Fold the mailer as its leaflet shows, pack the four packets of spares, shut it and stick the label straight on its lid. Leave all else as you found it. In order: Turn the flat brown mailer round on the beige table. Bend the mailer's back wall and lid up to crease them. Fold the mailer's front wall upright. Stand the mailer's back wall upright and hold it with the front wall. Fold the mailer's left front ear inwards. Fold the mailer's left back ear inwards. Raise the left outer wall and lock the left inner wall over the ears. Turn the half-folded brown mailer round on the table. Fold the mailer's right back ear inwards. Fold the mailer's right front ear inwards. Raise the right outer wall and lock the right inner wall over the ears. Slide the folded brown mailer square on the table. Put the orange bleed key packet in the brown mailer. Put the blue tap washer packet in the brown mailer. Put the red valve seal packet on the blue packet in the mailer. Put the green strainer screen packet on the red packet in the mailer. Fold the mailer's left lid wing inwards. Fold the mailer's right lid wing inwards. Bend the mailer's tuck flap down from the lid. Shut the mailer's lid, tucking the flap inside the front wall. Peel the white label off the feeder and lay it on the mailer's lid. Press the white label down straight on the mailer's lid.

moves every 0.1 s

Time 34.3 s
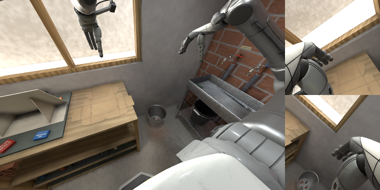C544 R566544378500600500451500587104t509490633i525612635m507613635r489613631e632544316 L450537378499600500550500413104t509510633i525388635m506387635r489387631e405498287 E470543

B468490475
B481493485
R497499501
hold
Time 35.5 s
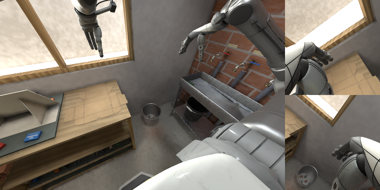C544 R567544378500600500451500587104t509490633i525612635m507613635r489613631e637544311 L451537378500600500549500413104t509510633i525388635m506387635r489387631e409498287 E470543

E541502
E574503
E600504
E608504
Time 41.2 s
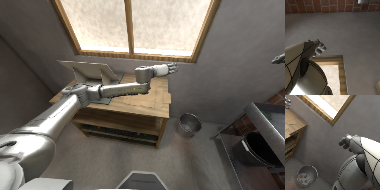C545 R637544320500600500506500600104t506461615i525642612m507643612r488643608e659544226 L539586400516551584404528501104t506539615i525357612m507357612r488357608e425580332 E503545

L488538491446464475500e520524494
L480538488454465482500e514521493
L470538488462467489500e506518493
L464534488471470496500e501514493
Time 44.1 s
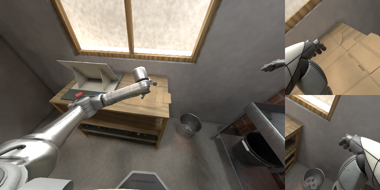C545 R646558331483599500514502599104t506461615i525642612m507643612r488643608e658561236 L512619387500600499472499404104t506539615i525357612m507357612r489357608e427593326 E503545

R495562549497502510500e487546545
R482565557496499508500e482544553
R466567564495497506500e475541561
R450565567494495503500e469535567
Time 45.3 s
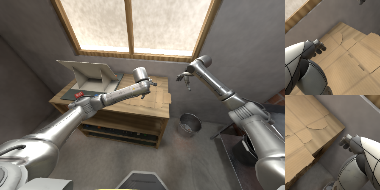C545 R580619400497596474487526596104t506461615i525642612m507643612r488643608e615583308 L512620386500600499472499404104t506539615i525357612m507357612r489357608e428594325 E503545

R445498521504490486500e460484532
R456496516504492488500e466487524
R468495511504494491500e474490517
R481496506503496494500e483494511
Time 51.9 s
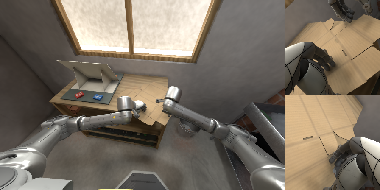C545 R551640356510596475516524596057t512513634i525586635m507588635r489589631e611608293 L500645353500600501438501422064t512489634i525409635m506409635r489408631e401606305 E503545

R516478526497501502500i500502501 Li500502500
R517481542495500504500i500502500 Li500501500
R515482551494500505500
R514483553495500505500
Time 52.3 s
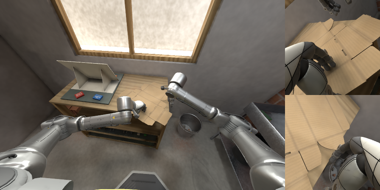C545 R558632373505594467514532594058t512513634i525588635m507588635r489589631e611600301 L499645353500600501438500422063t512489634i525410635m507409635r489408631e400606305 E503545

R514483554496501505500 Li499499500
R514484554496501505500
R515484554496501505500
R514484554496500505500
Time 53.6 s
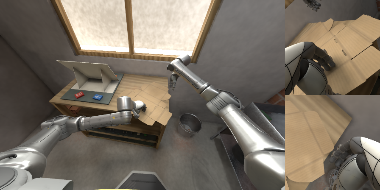C545 R565624404495591458511542590058t512513634i525588635m507588635r489589631e597581320 L499645353500600501437500422064t512489634i524409635m506409635r489408631e400606305 E503545

hold
hold
L499497498
L499493499
L500493506499502500500
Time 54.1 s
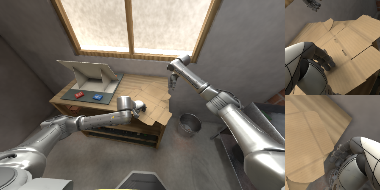C545 R565624404495591458511542590058t512513634i525588635m507588635r489589631e597581320 L499644352499600500437500422063t512489634i524409635m507410636r489408631e400605305 E503545

R500499499 L501496512499504500500m500500499
L501500515499505500500m500499499
L501502515500505500500
R501499497500501500500 L500504510
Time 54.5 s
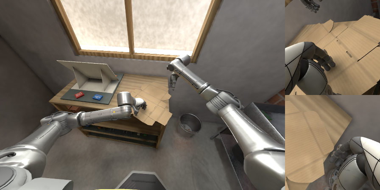C545 R565624404495591458511542590058t512513634i525588635m507588635r489589631e597581320 L500643357499600499433499426064t512489634i524409635m507410635r489408631e400602308 E503545

R501499495 L500504504501502500500
R502499493500502500500 L500505497
R503499492500502500500 L499504493500500500500
R503499492500502500500 L498504488
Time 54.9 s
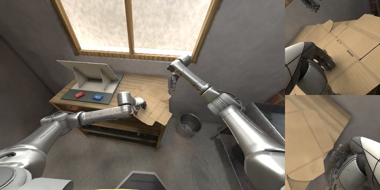C545 R566624402494591458514542590058t512513634i525588635m507588635r489589631e598582318 L500645359500600500432500427065t512489634i524408635m506409635r489408631e400603308 E503545

R503499493500502500500 L497504484499499501500i501502501
R503499493500503500500 L497503481i501502500
R503500492 L497504481499499500500i501503500
R501500495500501500500 L498504487499499500500i501505500m500502501
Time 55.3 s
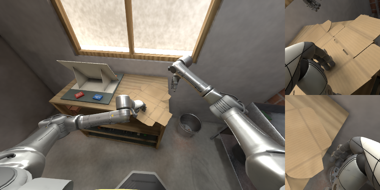C545 R567624399493591459517542589058t512513634i525588635m507588635r489589631e601584316 L499645353500600500433500426065t512489634i525408635m506408635r489408631e398605304 E503545

R500499498
L499503497i500503500
Li500502500m500504501
hold
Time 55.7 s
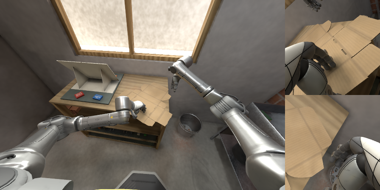C545 R567624399493591459517542589058t512513634i525588635m507588635r489589631e601584316 L498645352501600501433501426064t512489634i525411635m506407635r489408631e398605304 E503545

Li500499500m500505501
R500498498 Lm501505500
Li500498500m501506500
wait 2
R498499496 L497491502498500502500m500506500
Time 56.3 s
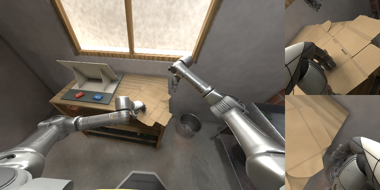C545 R567624399493591459517542589058t512513634i525588635m507588635r489589631e601584316 L498645352500600501433501426064t512489634i525410635m507408635r489408631e398605304 E503545

R497501491501500499500e504502497 L494481509498500503500
R494505480502500498500 L489481527498500504500m500501500
R491508470503500497500 L483490543498501505500m500497500
R488510465504500496500 L479495551498501506500m500496500
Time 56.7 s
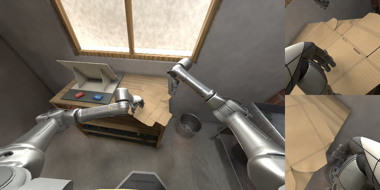C545 R565626392495592461518539590058t512513634i525588635m507588635r489589631e605589312 L494639362495600498433495426062t512489634i525410635m507412635r489408631e398597310 E503545

R487510464504500496500 L478495553499501506500e506472523
R488510464503500496500 L478495553499501506500e508473522
R488510464503500496500 L479496553499500506500
R487511464503500496500 L479497551499500506500
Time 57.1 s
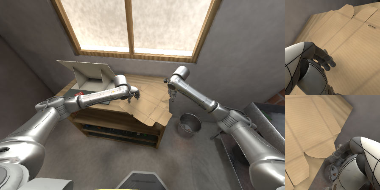C545 R560630378501594467520532593058t512513634i525588635m507588635r489589631e610597304 L485638384486599495433487427064t512489634i525410635m507410635r489408631e401586319 E503545

R487511464502500496500 L479497552499501506500
R488510464502500496500 L478496552499501506500
R488511464503500496500e502513487 L479497551500501506500
R488513468503500497500 L482501544500501506500
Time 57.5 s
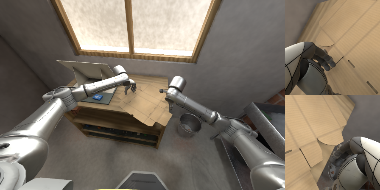C545 R556635363506596472522526594058t512513634i525588635m507588635r489589631e611604297 L475637406478597492433479429064t512489634i525410635m507410635r489408631e410578327 E503545

R489515475502500497500 L486505533500500505500
R490518484 L491512515
R492517492500499499500 L495516498
R493511495500498500500 L496513486501498501500
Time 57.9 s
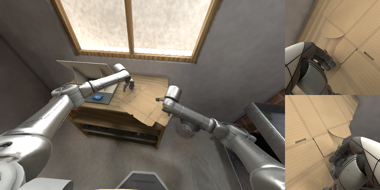C545 R552642356509596474523524594058t512513634i525588635m507588635r489589631e610608293 L471641414474596492434476429064t512489634i525410635m507409635r489408631e416578329 E503545

R494504494500497500500 L495504482501497501500
R495500493500496500500 L494501480501497500500
R496500494499496500500 L493500481500497500500
R498497495499497500500 L493498484499497500500
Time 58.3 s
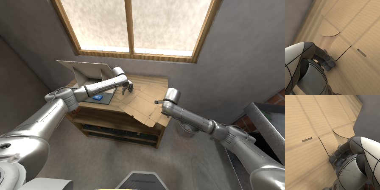C545 R550643354510596475518523596059t512513634i525588635m507588635r489589631e610609292 L469642407474596492437477426064t512489634i525409635m507409635r489408631e409580326 E503545

R501493498499498500500 L495494488499497500500i500501500
R508485506499498501500 L500488490500498499500e493494499
R513479516499499502500 L506484488501499498500
R515479528498500503500 L516489475501500496500
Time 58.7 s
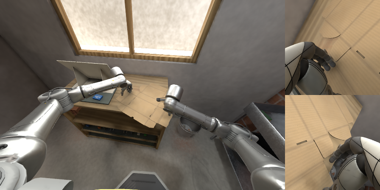C545 R552638357510596473515525596059t512513634i525588635m507588635r489589631e612606294 L469639403476597491439478424063t512489634i525410635m507409635r489408631e404579324 E503545

R514484537496501504500 L524499459501500494500
R512486543496501504500 L528504451502499493500
R512486544496500504500 L529505449502499493500
R512486544496500504500 L529504448502500494500
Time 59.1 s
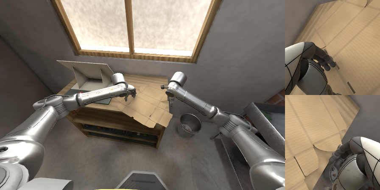C545 R557632373504594467514532594059t512513634i525588635m507588635r489589631e610598302 L480639385484599494438486423063t512489634i525410635m507409635r489408631e399586318 E503545

R513486543497500504500e489476525 L529504449502500494500
R512487543497501504500e486475525 L529504449501500493500
R513487544497501504500e482474526 L529505449501500493500
R512487544497501504500e477472527 L528504449502500493500
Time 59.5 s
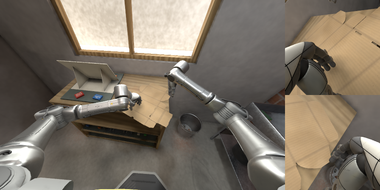C545 R562627391498592461513539591059t512513634i525588635m507588635r489589631e604588312 L492641364493600497437494422063t512489634i525410635m507409635r489408631e398596311 E503545

R511487541497500504500 L527504452502499494500
R507491525 L517502470
R503496508 L507501488500500499500
hold
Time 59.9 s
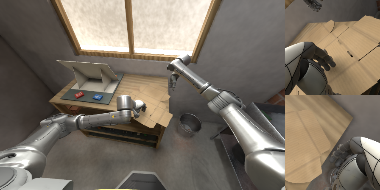C545 R565623403495590457511543590059t512513634i525588635m507588635r489589631e598580319 L499642351499600500438499422063t512489634i525410635m507409635r489408631e400604306 E503545

hold
hold
hold
hold
L500500500
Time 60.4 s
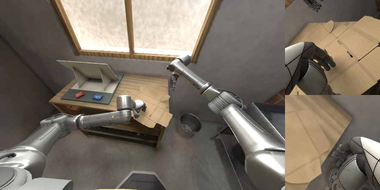C545 R565623403495591458511542590059t512513634i525588635m507588635r489589631e598580319 L499642351499600499438499422063t512489634i525410635m507409635r489408631e400604306 E503545

R500499499
hold
hold
hold
R501502500500501500500 L501502502502501497500
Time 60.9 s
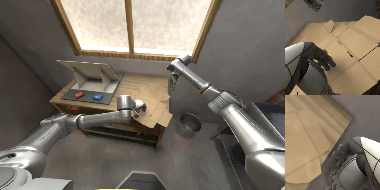C545 R565623403495591458511542590059t512513634i525588635m507588635r489589631e598580319 L499642352499600499438499422063t512489634i525410635m507409635r489408631e400604306 E503545

R503506501 L501505505505502495500
R504509501500501500500 L500505504508502494500
R503510501500501500500 L499503500509501493500
R501512500 L498502498510500492500
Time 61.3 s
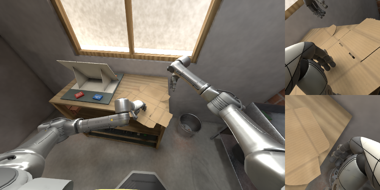C545 R567627404494590458513543590059t512513634i525588635m507588635r489589631e597581319 L500644354507599509436511424064t512490634i525410635m507409635r489408631e397608300 E503545

R499515499501501500500 L498503497510500491500t500499500e490515475
R498518498 L498503497510500492500t500498500
R497519498 L498502497508500493500
R495518496500500500500 L499501498505500496500
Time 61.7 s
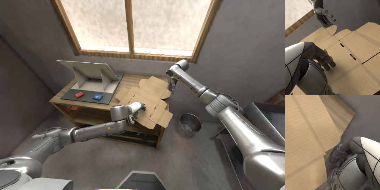C545 R566634404494591458514542590059t512513634i525588635m507588635r489589631e596585318 L500644353518596521438527426064t512490634i525410635m507409635r489408631e394613291 E503545

R493516493 Lt500498500
R488509487
R484501482 Lt500497500
R488498486
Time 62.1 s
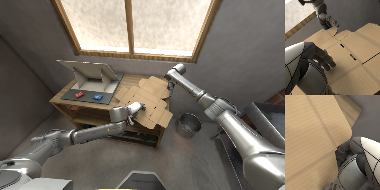C545 R562638400494591458514542590059t512513634i525588635m507588635r489589631e597589316 L500644353519596523439529427064t512490634i525410635m507409635r489408631e394614290 E503545

R495498494
hold
Ri500499500
L500500500500500500500
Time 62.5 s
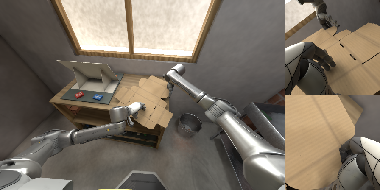C545 R560638398494591458514542590059t512513634i525589635m507588635r489589631e597590315 L499644353519596523439529427064t512489634i525410635m507409635r489408631e394614290 E503545

R500499499500499502500 L501500501496500503500
R501498500501499505500 L502500502491500507500
R502498500501500507500 L503500502488500510500
R503498500501500507500i500499501 L503500502488500511500t500498500
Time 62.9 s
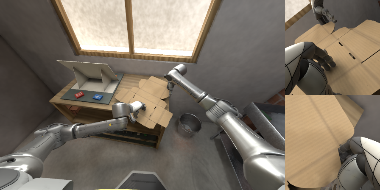C545 R560638398489590459511542590058t512513634i525588635m507588635r489589631e598591314 L500644354511599512437516424062t512488634i525410635m507409635r489408631e396609298 E503545

R502497500501499508500 L503500502488500510500
R501495499500499509500 L503501502488500510500
R501492498499498511500 L502501501489500509500
R501490497499497514500 L501501500491500507500t500501500i500499500
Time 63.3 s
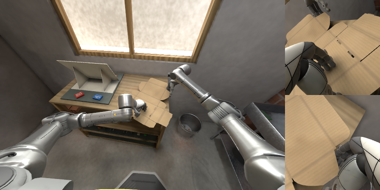C545 R560636398478588458504543590059t512513634i525588636m507588635r489589631e601591313 L500644354497600497436495423061t512487634i525410635m506409635r489408631e402602309 E503545

R500488495499497516500i500499499
R499487494498496517500 Lt500502500
R497488493498495518500i500498499
R495491493498494518500
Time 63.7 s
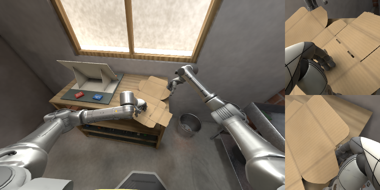C545 R559632396460580455488545589059t512513634i524588635m507588635r489589631e603592311 L500644354494600493437491423063t512489634i525410635m506409635r489408631e403601311 E503545

R493494491498493518500 Lm500500501
R491496490498491518500
R490499488498491518500i501499501
R488502487498491517500
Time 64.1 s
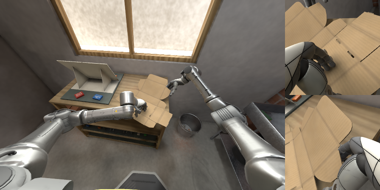C545 R556630392447566447467541585058t512513634i524588635m507588635r489589631e603594310 L500644354494600493437491423063t512489634i525410635m506410635r489408631e403601311 E503545

R486507484498492514500
R484511482499493511500 Li500498501
R483512478500494508500
R480509474502495505500
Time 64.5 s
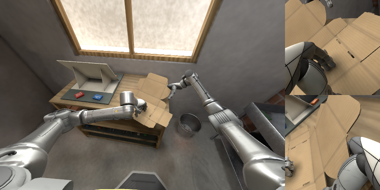C545 R550633385442556441452536580059t512513634i525588636m507588635r489589631e601599307 L500644354495600493436491423063t512489634i525411636m506410635r489408631e403601311 E503545

R480500472505500502500i501498500e511523475
R482491472508505500500 Li500497500m501499501
R483488472511508498500
R483490473513509496500 Li500495500
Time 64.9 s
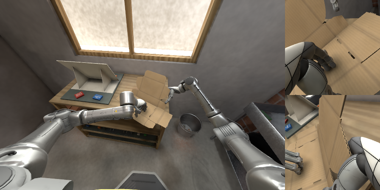C545 R543632376440560448455528585059t512513634i525589636m507588635r489589631e607610294 L500644354495600493436491423062t512489634i525412636m506410635r489408631e403601311 E503545

R483493474514507494500
R483495475514504491500 Li500495500
R484498477514501490500 Li500495500
R485501479515499489500i501496499 Li500494500
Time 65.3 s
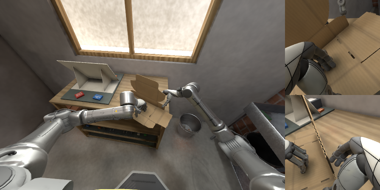C545 R536630367444577469466512593059t512513634i525589636m507588635r489589631e611617283 L500644355494600493436491423062t512489634i525411636m507410635r489408631e403601311 E503545

R487504481515497488500 Lm500498501
R489505483514496489500
R493504490509497493500i500496500
R498502497502499498500 Li500494499
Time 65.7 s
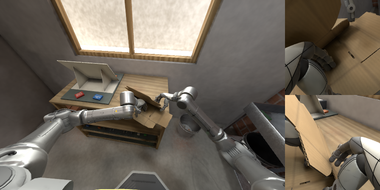C545 R533632361457589483464500593059t512513634i526589635m507588635r489589631e611620278 L500644355494600493436491423063t512489634i525410636m507410635r489408631e403601311 E503545

R504498506494501504500i499496500 Lm500498500
R508495512488502509500i499496500
R511495517485502512500 L500504500i500498500
R512497518485501512500 L500504500499500501500i500499500m500497501
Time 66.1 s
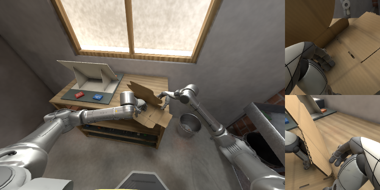C545 R535631364450583475465507593058t512513634i525587635m507588635r489589631e611617282 L500644355494600493436491423064t512489634i525407635m507410635r489408631e403601311 E503545

R514500520485500511500 Li500499501
R515502521485498510500i500499500 Li500499501
R515505523486494508500 L499504499i500500501
R515507522487491505500i500500501
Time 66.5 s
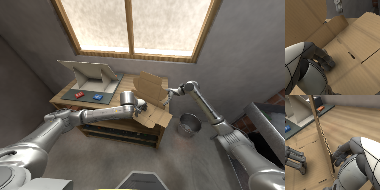C545 R541631373438564455459523588057t512513634i525586635m507588635r489589631e609611291 L500644355494600493436491423064t512489634i525408635m507410635r489408631e403601312 E503545

R519508517492491502500i500501501 Lm500497501
R525509509499492499500i500502500
R534508496507495495500 Li499500500
R539505484513497493500
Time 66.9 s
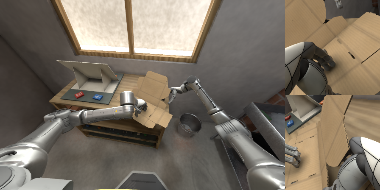C545 R549634377443560444449528582058t512513634i525587636m507588635r489589631e609605297 L501644355495600493436491423064t512489634i525408636m507410635r489408631e403601311 E503545

R538500475516498491500 Li500501500
R533495470516498491500 Li500501500m500496501
R520490469515496490500
R508487469515495489500 Li500502500
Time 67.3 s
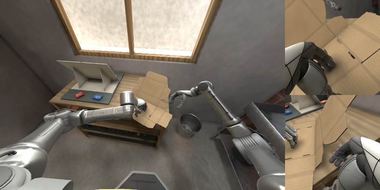C545 R565634366455580460449514585058t512513634i525588635m507588635r489589631e623607282 L500644355494600493436491423064t512489634i525408635m506409635r489408631e403601311 E503545

R495484470514494489500
R489483472513494490500
R490488482508495494500 Li500503501
R495496493
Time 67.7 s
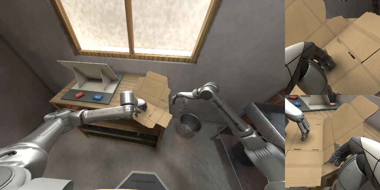C545 R563629356469591473444506583058t512513634i525588635m507588635r489589631e628607273 L500644355494600493436491423064t512489634i525408635m506409635r489408631e403601312 E503545

Li500504500
hold
hold
Lm501497501
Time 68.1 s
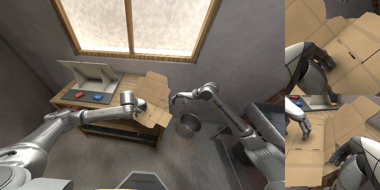C545 R563629356469591472444506583058t512513634i525588635m507588635r489589631e628607273 L500644355494600493436491423064t512489634i525409635m506409635r489408631e403601311 E503545

R488499498503498497500t500498500i500503500m500502500r500503500 L498500497501500499500t501497500i500504500m500503500r500504500
R468500495508495493500 L496492496506501494500t501493500i500507500m500507500r500507500
R451500492512493490500r500502500 L494486495510503490500t502490500i500508500m500511500r500510500
R445501491513493490500t500499500e473515516 L490484494512505488500t502489500i500510500m500511500r500510500e473503477
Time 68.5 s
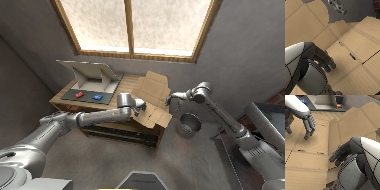C545 R555629355476595478441504580062t512512634i525590635m507590635r489591631e624609276 L500642354499600499435499424054t513484634i525414635m506414635r489414631e398602307 E503545

R446504496511493491500e468515519 L488488494511507487500t502490500i500510500r500510500
R449508504509494492500 L486493494510509487500t500498500i500505500m500505500r500505500
R453512513507495493500 L485497495509510486500t500498500i500504500m500504500r500503500
R455516520506497495500 L484499495509511486500t500498500m500501500
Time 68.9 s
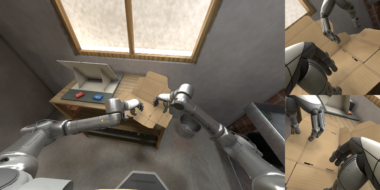C545 R532633357492599491433501574062t512512634i525590635m507590635r489591631e611615285 L495638353520597514429524434035t514475634i525425635m506425636r489424631e386603295 E503545

R459518523505498497500 L484500494508512486500t501486497i499508498m500504498r500501500
R465519521504498498500 L484500494508512487500t500499500i500501500m500501500
R476522515502499498500 L484500494508512487500t500502500
R489525507 L485500495508511487500t499505501
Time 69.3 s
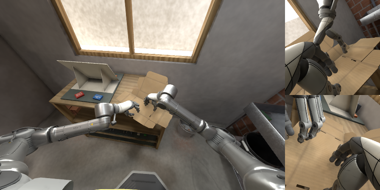C545 R518641366497600496431501572062t512512634i525590635m507590635r489591631e598617293 L490638351540589520425545451028t515471634i525428635m506426635r489425631e375599284 E503545

R498521501501500500500 L485500495508511487500
L485501495508511487500i500499500
R502507498m500502502 L485502496508511487500
L486504497508511487500
